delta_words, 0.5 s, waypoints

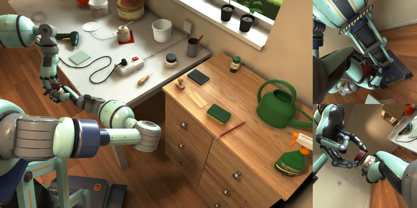R -492 755 645, -91 -10 -39, -38 -11 92, 0, tips 24 60 101, 23 61 121, 5 30 91, -7 28 83. L -448 707 670, 1 100 0, 5 0 100, 30, tips 15 -25 124, 24 -69 125, 7 -70 126, -10 -42 58. Camera 1708, -2 78 62, 100 3 0

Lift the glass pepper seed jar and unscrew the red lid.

R right 0 tipaway 0 open 43t489450524i499523504m500552533r494554537 L away 1 tipaway 0 close 15t501484496i499508498m500510497r500500499
